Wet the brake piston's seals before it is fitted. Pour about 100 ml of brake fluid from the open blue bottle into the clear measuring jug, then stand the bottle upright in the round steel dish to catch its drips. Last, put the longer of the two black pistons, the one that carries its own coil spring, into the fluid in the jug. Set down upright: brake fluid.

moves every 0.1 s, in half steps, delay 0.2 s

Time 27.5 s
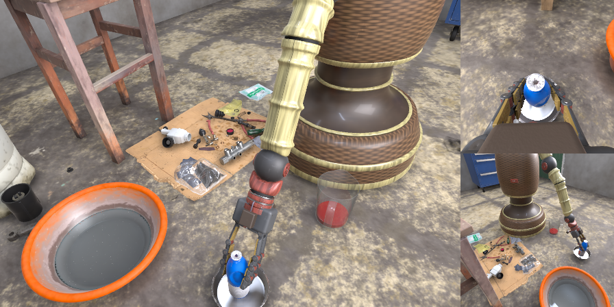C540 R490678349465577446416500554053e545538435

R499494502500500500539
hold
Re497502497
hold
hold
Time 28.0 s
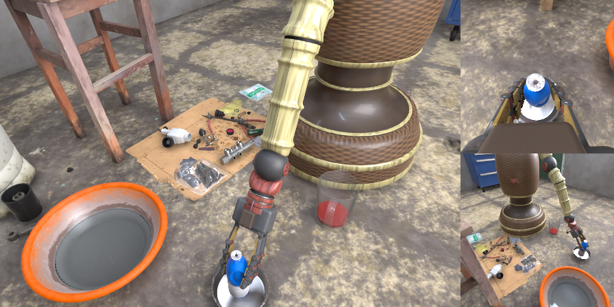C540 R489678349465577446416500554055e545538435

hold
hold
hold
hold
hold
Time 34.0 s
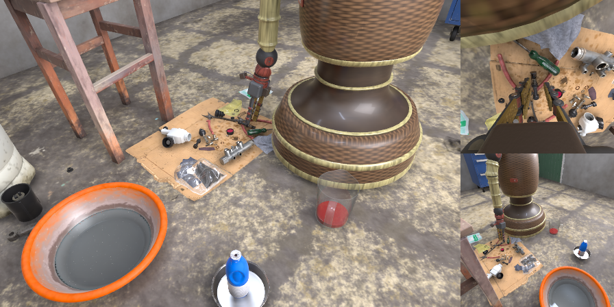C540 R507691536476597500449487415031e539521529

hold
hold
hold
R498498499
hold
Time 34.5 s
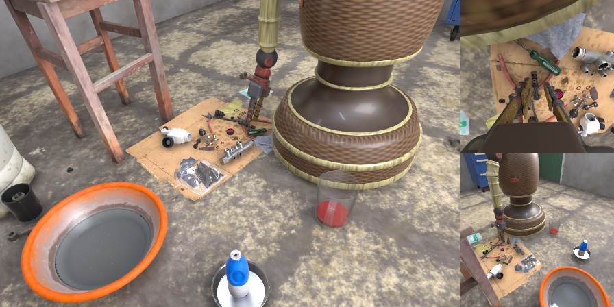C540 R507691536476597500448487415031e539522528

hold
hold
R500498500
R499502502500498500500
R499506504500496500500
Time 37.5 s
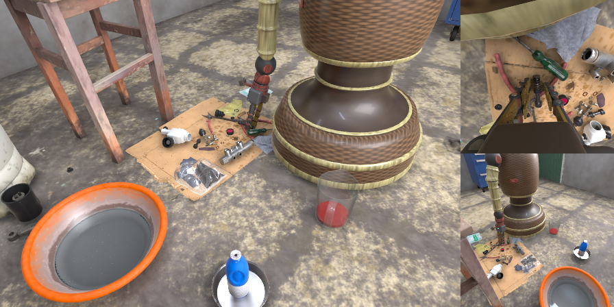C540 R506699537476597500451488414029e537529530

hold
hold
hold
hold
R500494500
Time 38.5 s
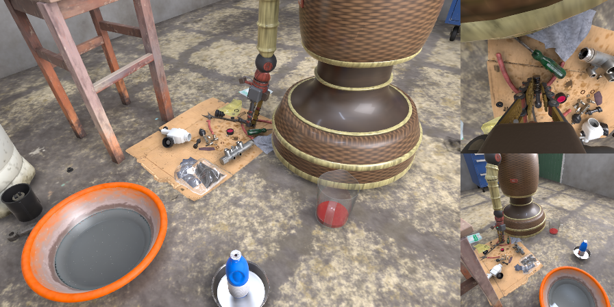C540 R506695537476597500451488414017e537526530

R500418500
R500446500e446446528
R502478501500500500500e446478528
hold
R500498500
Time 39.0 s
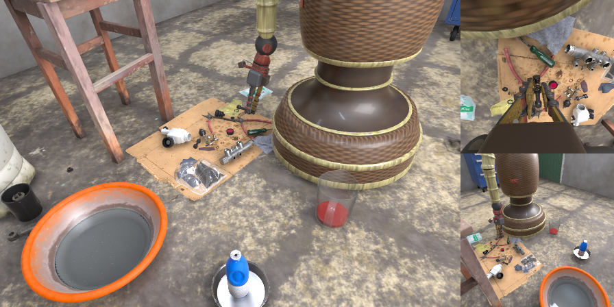C540 R506679537476597500451488414017e534509532

hold
R500490494
R499480483e481484493
R493464465501500498500
R488448447
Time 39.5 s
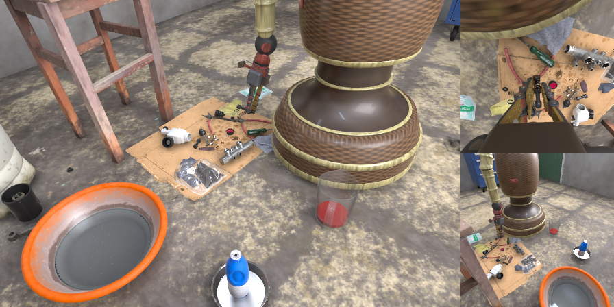C540 R506678537476597500450488414017e530508533

R486440425501500496500
R482436412499500496500
R476444402499500496500
R471454396499500496500
R473466390
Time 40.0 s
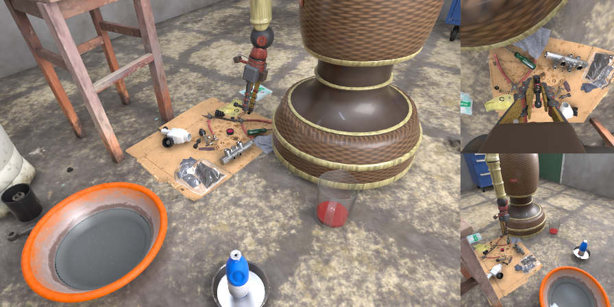C540 R503665520479598501450490414017e525495520

R475472385497500497500
R482478382497500497500
R486480382497500495500
R498484383
R512488385497498497500
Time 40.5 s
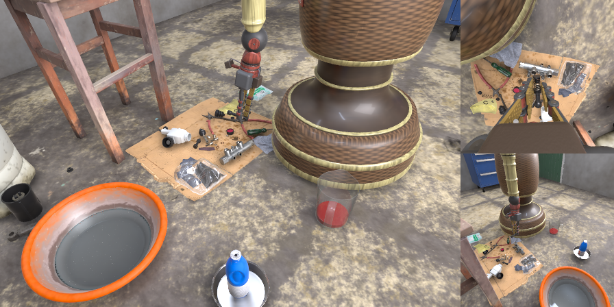C540 R497658492482598502449492414017e520487495

R529494385497500497500
R537496386497500495500e498498389
R546498390e509500390
R553498395499500496500e531502399
R563498397499500496500e551504409
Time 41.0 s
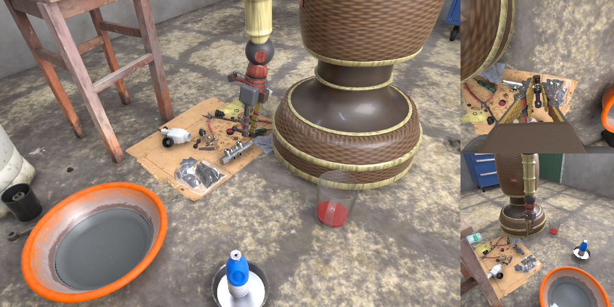C540 R503656463485599502449494414018e519484468

R568498401e556502412
R578498408497500495500e560504420
R582500415497500495500
R590500426497500495500
R599502437498500493500
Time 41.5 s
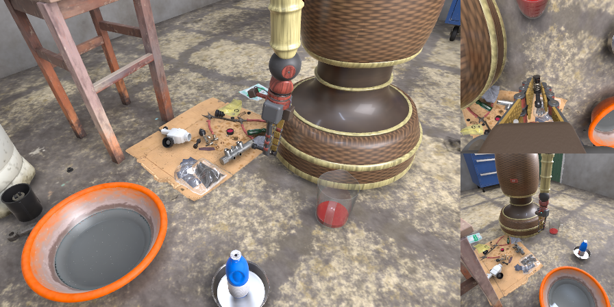C540 R520656439487599502448495415018e530484443

R606502443
R609502448500500494500
R608502450500500494500
R607500447498500491500
R598496443498500491500
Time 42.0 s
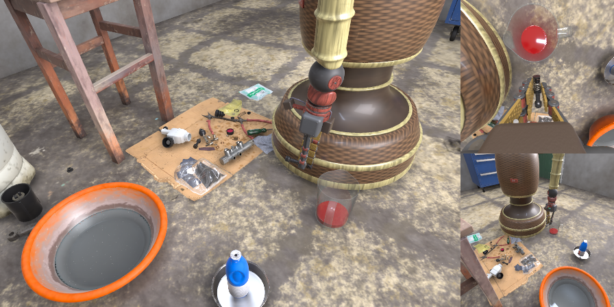C540 R545657423491600502448497415018e551484427

R583492436
R562492443500500494500
R543494458
R524496476499500496500
hold
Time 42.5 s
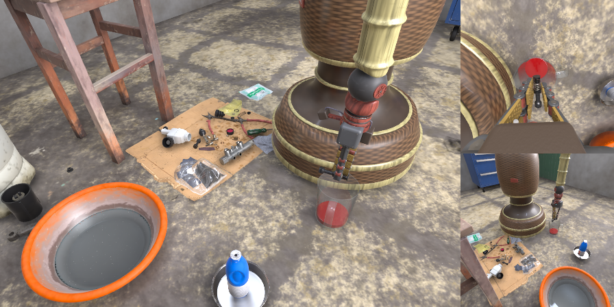C540 R566657410495600502448500415018e570484415

R501496498
hold
hold
hold
hold
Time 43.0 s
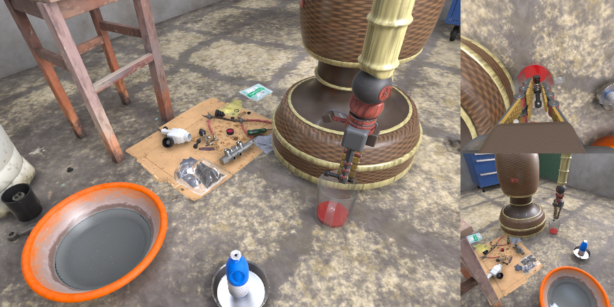C540 R568656407497600502448500415018e572484413

R501496502
hold
R501498502
hold
hold
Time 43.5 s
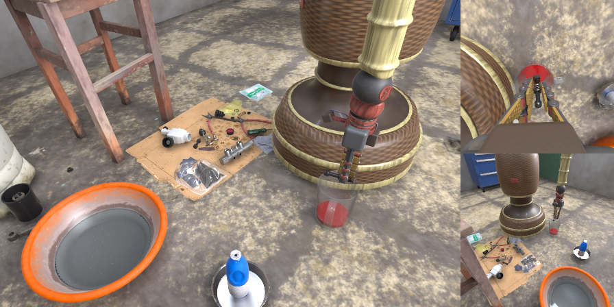C540 R568656407497600502448500415018e572484413

hold
R501504502
R502518501
R504544501
R504568501498500499500
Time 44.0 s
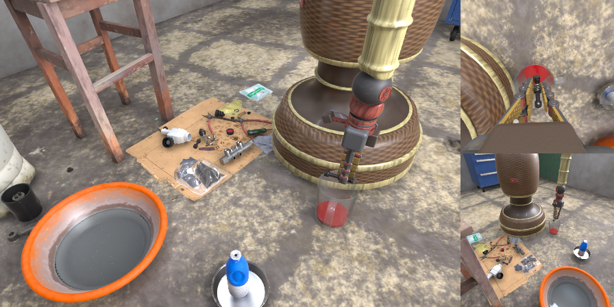C540 R568658408497600502448500415018e572484413

R503586503
R500594500
R500594500
R499590502
R500576500
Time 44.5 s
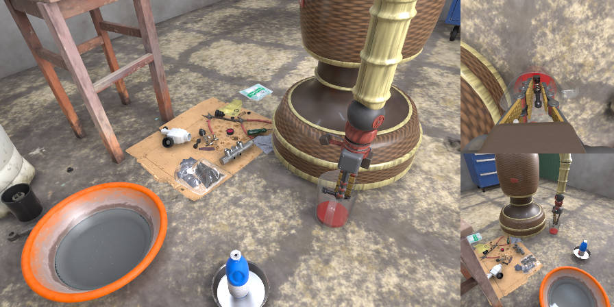C540 R568678407497600502448500415018e572502413

R500560500
R500542500
R501532502
R500522500
R500512500500500500510
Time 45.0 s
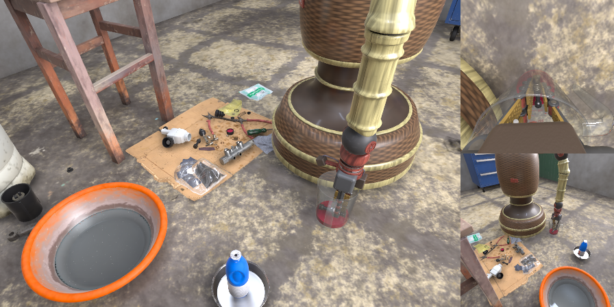C540 R568695407497600502448500415018e572521414

R499502502500500500508
R501498502
hold
hold
R499496502
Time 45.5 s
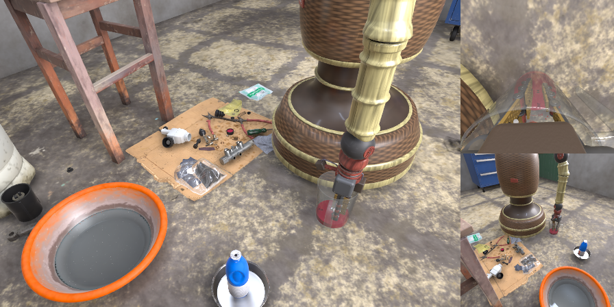C540 R568698407497600502448500415024e572525414

hold
hold
hold
hold
R501488502
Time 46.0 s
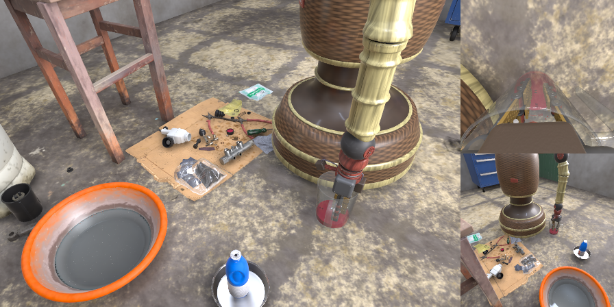C540 R568698407497600502448500415026e572525414

R501478502
R501454502
R499432502
R500410500
R500396500
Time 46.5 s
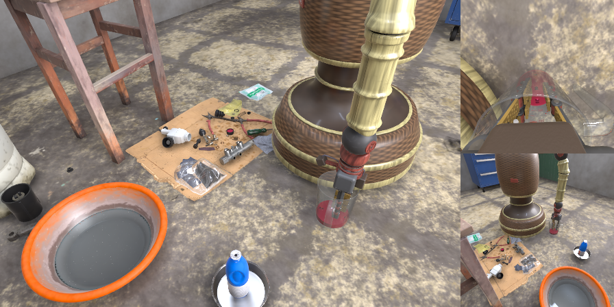C540 R569692408497600502448500415026e572521414

R502388501
R500388500502500501540
R498392491502500501540
R496394478502500501540
R494402463500500500540
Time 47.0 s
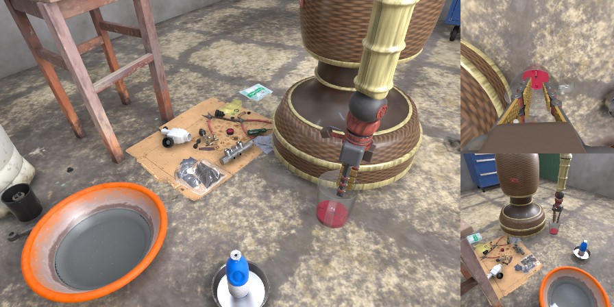C540 R568666407497600501448500415026e572496414

R490412454500500500540
R491432458502500501540
R494454471502500501540
R499476489502500501539
R501490498500500500500
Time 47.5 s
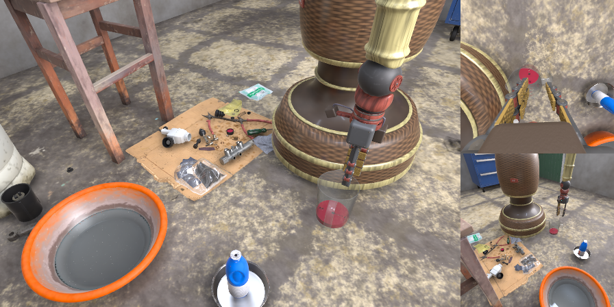C540 R567646398497600502448500415045e570474405

hold
hold
R500496500
hold
hold
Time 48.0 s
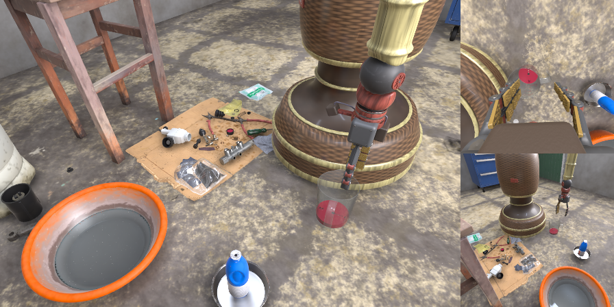C540 R566644396497600502448500415080e570471402

hold
hold
hold
hold
hold
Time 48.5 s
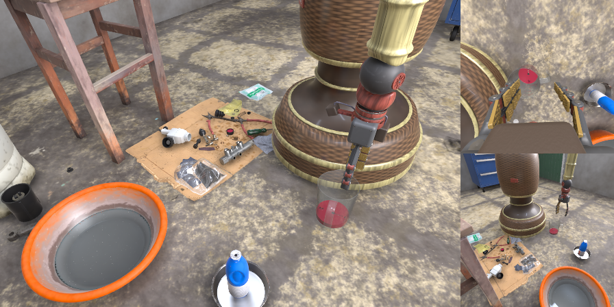C540 R566644396497600502448500415080e570471402

hold
hold
hold
hold
hold
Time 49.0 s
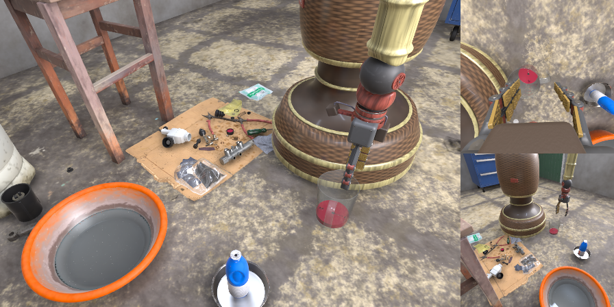C540 R566644396497600502448500415080e570471402

hold
hold
hold
hold
hold
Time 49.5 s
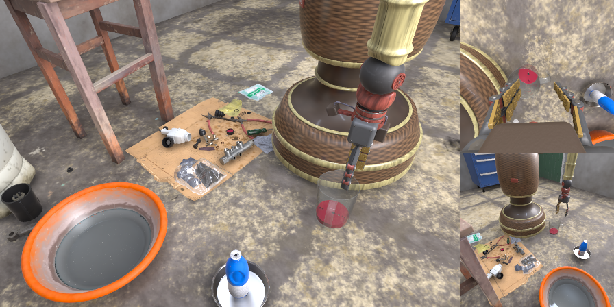C540 R566644396497600502448500415080e570471402

done
